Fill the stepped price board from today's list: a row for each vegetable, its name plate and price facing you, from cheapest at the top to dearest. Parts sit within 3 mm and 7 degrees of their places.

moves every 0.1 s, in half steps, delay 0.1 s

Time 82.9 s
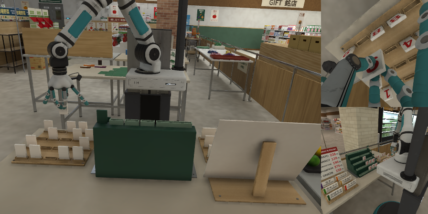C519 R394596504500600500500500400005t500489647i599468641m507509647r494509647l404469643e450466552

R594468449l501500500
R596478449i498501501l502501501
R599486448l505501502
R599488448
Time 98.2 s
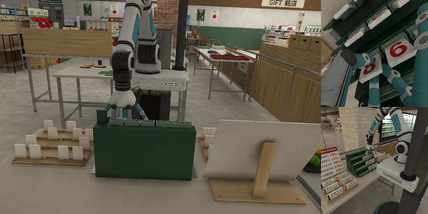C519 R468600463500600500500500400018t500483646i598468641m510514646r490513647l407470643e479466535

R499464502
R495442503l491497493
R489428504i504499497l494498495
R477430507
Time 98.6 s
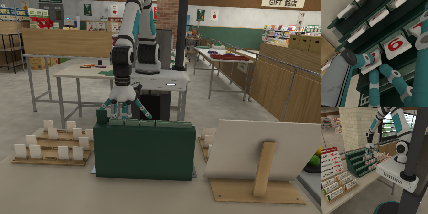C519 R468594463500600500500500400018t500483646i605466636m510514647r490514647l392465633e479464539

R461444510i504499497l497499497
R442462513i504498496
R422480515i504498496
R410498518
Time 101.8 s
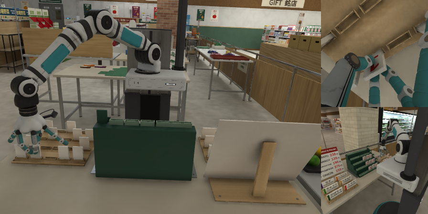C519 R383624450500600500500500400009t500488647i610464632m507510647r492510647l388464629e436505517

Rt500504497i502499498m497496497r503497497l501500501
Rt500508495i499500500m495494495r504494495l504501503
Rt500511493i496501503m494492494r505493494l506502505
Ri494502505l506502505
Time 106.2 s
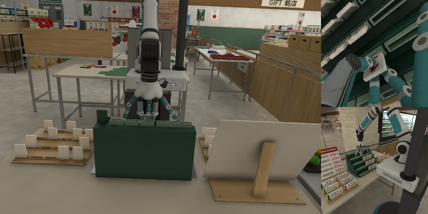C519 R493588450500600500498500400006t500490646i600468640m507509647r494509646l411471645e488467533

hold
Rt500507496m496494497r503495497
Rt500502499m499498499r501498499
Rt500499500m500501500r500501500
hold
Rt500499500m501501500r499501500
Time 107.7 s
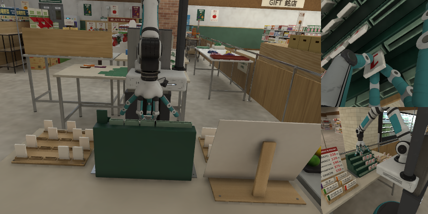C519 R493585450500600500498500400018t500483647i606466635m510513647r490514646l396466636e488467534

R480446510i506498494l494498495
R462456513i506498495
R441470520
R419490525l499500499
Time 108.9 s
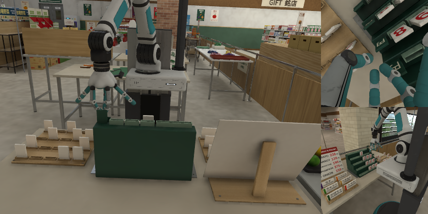C519 R446585465501600500499500400018t500483647i613463629m510513647r490514647l387463629e474462543

R403532536
R404532539l498499498
R405532540
R405532540
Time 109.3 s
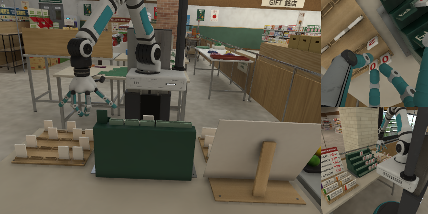C519 R426592473501600500499500400018t500483647i613463629m510513647r490514647l388464630e465465542

R405532540l499500499
R407534541
R408536542
R409540541500498503500
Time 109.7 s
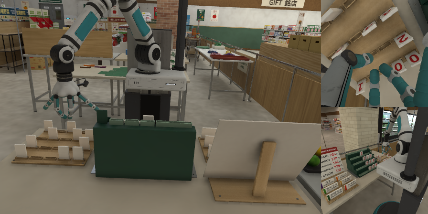C519 R405599481501600500499500400018t500483647i613463629m510513647r490514647l387464629e455469541

R414544539
R424552535
R438558527
R462560516
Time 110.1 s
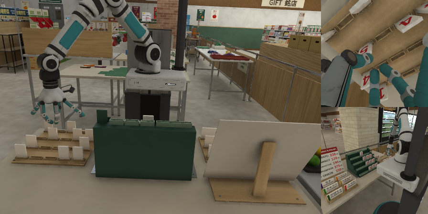C519 R387610488500600500500500400018t500483647i613463629m510513647r490514647l387464629e443476539

R483558509
R496550505
R502538504
R503520502
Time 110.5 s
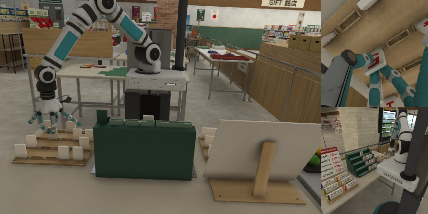C519 R383622490500600500500500400018t500483647i613463629m510513647r490514647l387464629e435484536

R502504501
hold
hold
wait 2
R503498502
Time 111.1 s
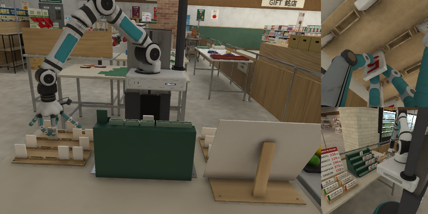C519 R383624490500600500500500400018t500483647i613463629m510513647r490514647l387464629e435485535

hold
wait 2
Rt500504500m498497500r502497500
Rt500506500m497496500r503496500
Rm497496500r503496500
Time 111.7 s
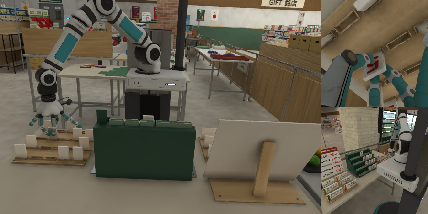C519 R384624490500600500500500400017t500484647i613463629m510513647r490513647l387464629e435485535

Rt500506500m497495500r503496500
Rm496495500r503495500
Rt500501499m499499499r502497499
R502498501t500505496m497496496r503496497l501500501
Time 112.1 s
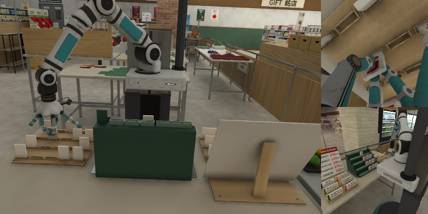C519 R384624490500600500500500400008t500489648i613463629m507510648r493510648l387464629e435485535

Rt500509494i497501503m495494495r504494495l505501504
Rt500512493i494502506m494492494r506493494l506502505
Ri493502506l506502505
R503486502i493502506l506502505
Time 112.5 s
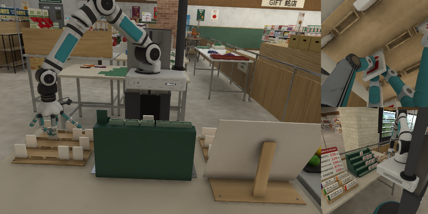C519 R384624490500600500500500400006t500489647i611464631m507509647r493509647l391465632e435485535

R503464502i494502505r505493495l506502505
R508446499i494502505l506502505
R519436495l506502504
R538430487l506502504
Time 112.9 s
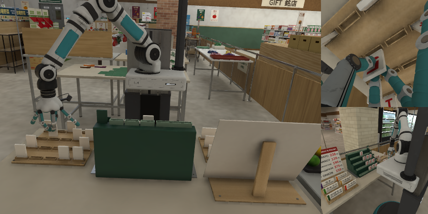C519 R384618490499600500500500400006t500490647i603466638m507509647r494509646l397467638e437482537

R559428477
R579432471l506502503
R587436467
R591442465
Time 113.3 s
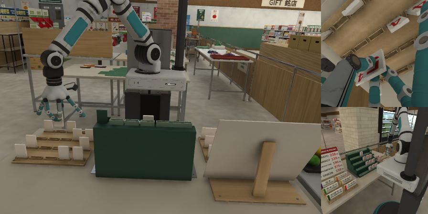C519 R396603485499600500500500400006t500490647i600467640m507509647r494509646l403469642e448472540

R592448463l505501502
R594452465
R594454465500500497500
R595456463
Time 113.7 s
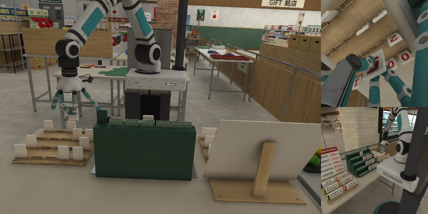C519 R416592477499600500500500400006t500490647i600467640m507509647r494509646l409470644e461466543

R596458461
R598462460
R596464461
R598466460
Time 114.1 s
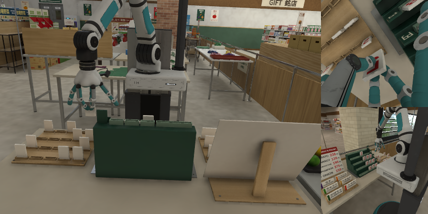C519 R437583468499600500500500400005t500490647i600467640m507509647r494509646l410471645e470462545

R598470460
R598474460
R598478460
R594484462
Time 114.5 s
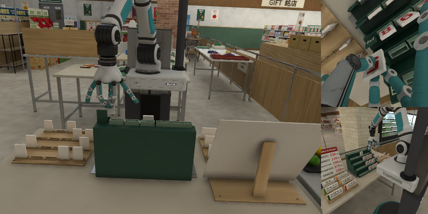C519 R458577459499600500500500400005t500490647i600467640m507509647r494509646l410471645e477462544

R584492467
R567502473
R549512480
R529520489
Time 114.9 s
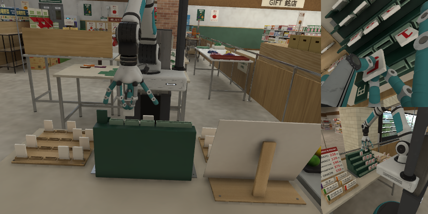C519 R476575452499600500500500400005t500490647i600467640m507509647r494509646l410471645e483463540

R511526496
R502522501
R499510502
hold
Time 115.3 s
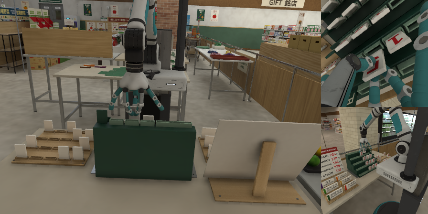C519 R480581450500600500500500400005t500490647i600467640m507509647r494509646l410471645e484465537

hold
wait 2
R498498503
R495500503
hold
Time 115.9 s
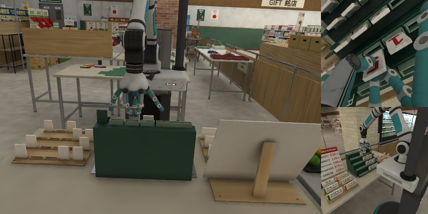C519 R480581450500600500500500400005t500490647i600467640m507509647r494509646l410471645e484465537

hold
hold
R499506502
R498516503
R498524503
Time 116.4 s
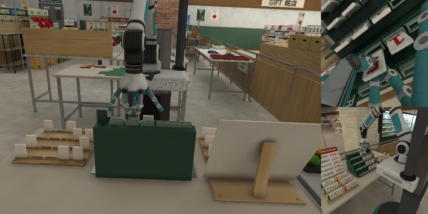C519 R480582450500600500500500400005t500490647i600467640m507509647r494509646l410471645e483465536

R498526503
R499524502
R499518502
R499508502
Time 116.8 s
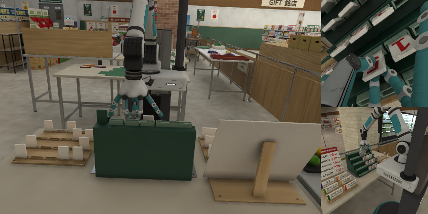C519 R480587450500600500500500400005t500490647i600467640m507509647r494509646l410471645e483467534

hold
hold
Rt500508496m496494497r504495497
Rt500503499m499498499r501498499
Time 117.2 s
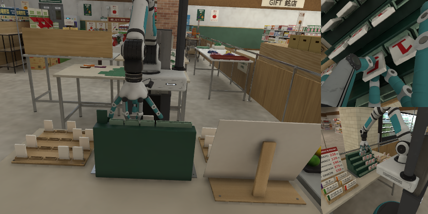C519 R480589450500600500500500400005t500490647i600467640m507509647r494509646l410471645e483467533

Rt500499500m500501500r500501500
hold
R498500503t500499499m500501499r499501499
Rm501501499
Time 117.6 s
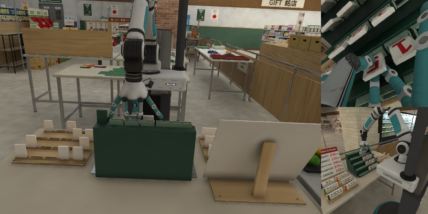C519 R480589450500600500500500400009t500488647i600467640m507510647r493510647l410471645e483467533

Rt500497500m502502500r498502500
R499498502t500495500i504499497m503503500r498503500l492498496
Ri507498495m502503500l487496493
Rl487496492
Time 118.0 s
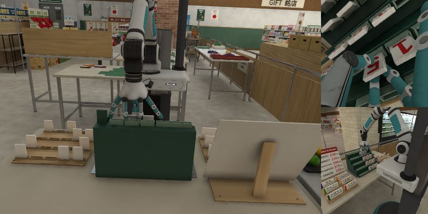C519 R480589450500600500500500400015t500484647i602467639m509512647r491512646l407470643e483467533

R499494502i506498495l487496491
R499474502l489496491
R498452503
R489442507i504499497l494498495
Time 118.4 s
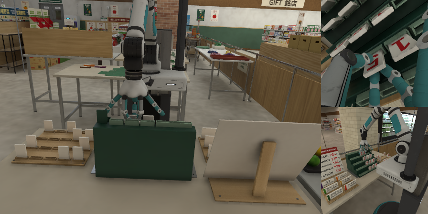C519 R480585450500600500500500400018t500483647i607465634m510514646r490513646l392465633e483466534

R477444513i504499497
R457456522i504499496
R438472533i503499497
R418492543i503499497
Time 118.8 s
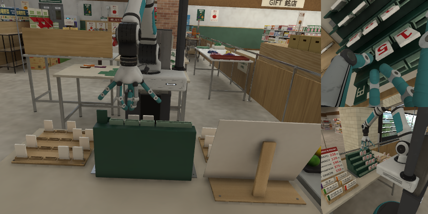C519 R474575453500600500500500400018t500483647i610464632m510514646r490513646l388463629e482463541

R406508548i503499497
R401520552i504499496
R402526553
R404530551
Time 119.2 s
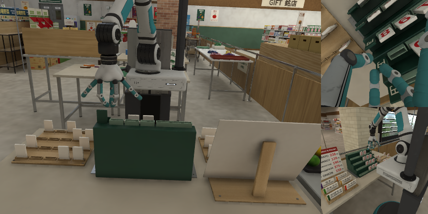C519 R454577463501600500500500400018t500483647i610464632m510514646r490513646l388463629e477461546

R404532551
R404532551
R405530553
R406532555
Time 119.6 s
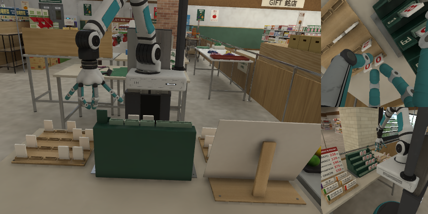C519 R433584474501600500500500400018t500483647i610464632m510514646r490513646l388463629e470461547

R406532555
R407530554
R407530554
R407532557
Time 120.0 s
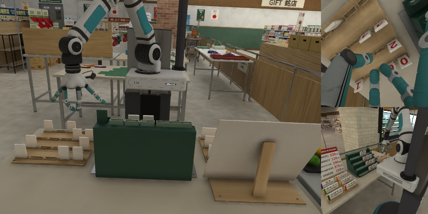C519 R413592485501600500500500400018t500483647i610464632m510514646r490513646l388463629e461464547

R407532557
R408532555
R410534556
R411540555
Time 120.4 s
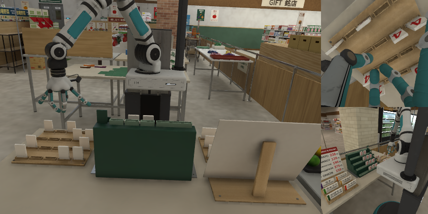C519 R392599497501600500500500400018t500483647i610464632m510514646r490513646l388463629e450468547

R415544553
R426552546
R439558539
R459560526
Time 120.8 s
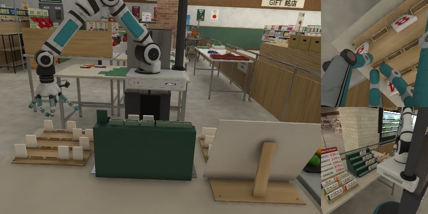C519 R375610507501600500500500400018t500483647i610464632m510514646r490513646l388463629e438475548

R479560514
R495552506
R500540503
R502522501
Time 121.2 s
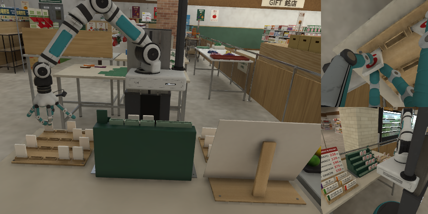C519 R370622510501600500500500400018t500483647i610464632m510514646r490513646l388463629e429483546

hold
hold
R504496501
Rt500502500i503499497m499499500r501499500
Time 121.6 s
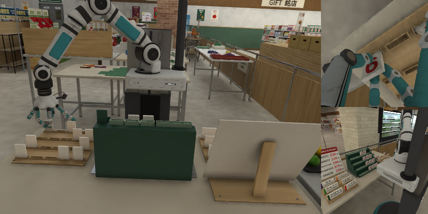C519 R370624510500600500500500400018t500483647i610464632m510514646r490513646l388463629e428485545

Rt500505500m497496500r502496500
Rt500505500
Rt500505500m497496500r503496500
Rt500505500m497496500r503496500
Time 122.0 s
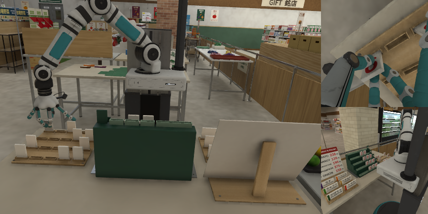C519 R371624510500600500500500400010t500487647i611464631m508511647r492511647l388463629e428485545

Rm497496500r503496500
Rt500502499m499499499r501499499
Rt500505497i501499499m497496497r503496497l501501501
Rt500509494i498500501m495494495r505494495l506502505
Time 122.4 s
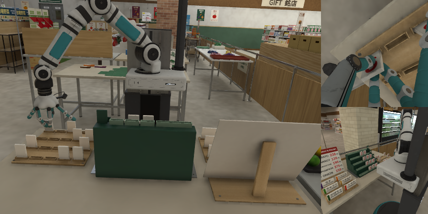C519 R371624510500600500500500400008t500488648i611464631m507510648r493510648l388463629e428485545

Rt500511493i495501504m494492494r506492494
R502494501t500510494i493502506l506502505
R502476501i494502505l506502505
R504454501i494502505l506502505
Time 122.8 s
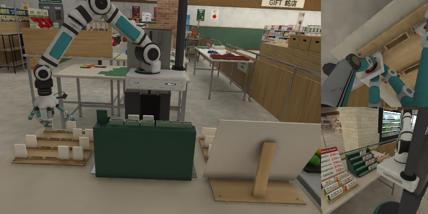C519 R371623510500600500500500400005t500490646i606465635m506509646r493509646l393465634e428484545

R514440496i495502504l506502504
R526432487i496502503l506502504
R548430474l506502504
R570432463l507502504
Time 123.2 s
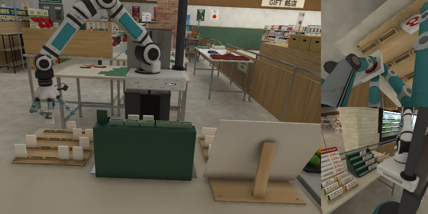C519 R374611508500600500500500400005t500490646i600468640m506509646r493509646l401468639e434478547

R585438457i499500500l507502504
R590444454i498500501l506502503
R591450452l505502503
R590454451i496501502
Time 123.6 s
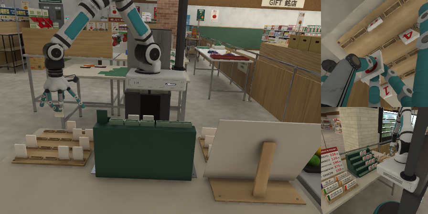C519 R392598498499600500500500400005t500490646i598468641m506509646r493509646l408470644e448468548

R591456449
R592456448
R592456448i497501502
R589456448
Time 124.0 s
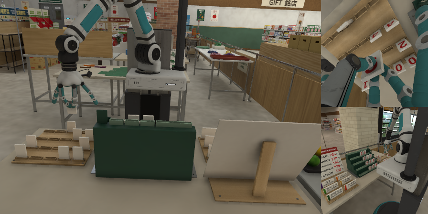C519 R412589487499600500500500400005t500490646i594469643m506509646r493509646l410471645e460463549

R588456447
R587456444
R587458444i500500499
R586458443
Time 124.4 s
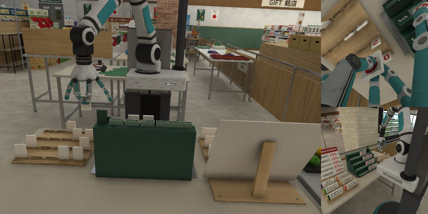C519 R431579475499600500500500400005t500490646i592470644m506509646r493509646l411471645e469461550

R587460441
R587462441i497501501
R587470441
R583480443
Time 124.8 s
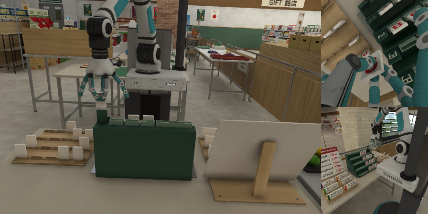C519 R450571462499600500500500400005t500490646i591470644m506509646r493509646l411471645e475460548

R572496450
R559512460
R539532472
R522544485
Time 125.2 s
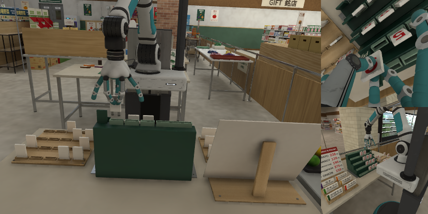C519 R465572451500600500500500400005t500490646i589471645m506509646r493509646l411471645e479463542

R509544495
R503536500
R500520503
hold
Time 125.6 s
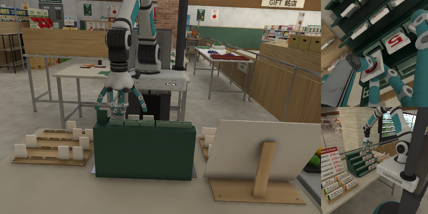C519 R467581450500600500500500400005t500490646i589471645m506509646r493509646l411471645e479465536

hold
hold
R499504502
R499514502
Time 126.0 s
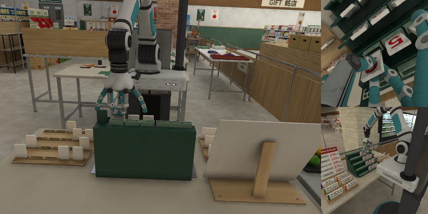C519 R467581450500600500500500400005t500490646i589471645m506509646r493509646l411471645e479466536

R499522502
R499526502
R499524504
R499518504
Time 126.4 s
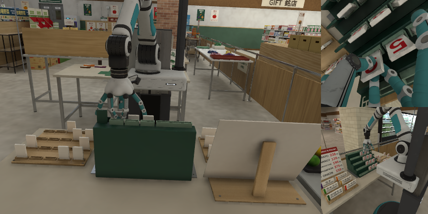C519 R467586450500600500500500400005t500490646i589471645m506509646r493509646l411471645e479467534

R499508502
R499502502
hold
hold
Rt500505498m497496498r503496498
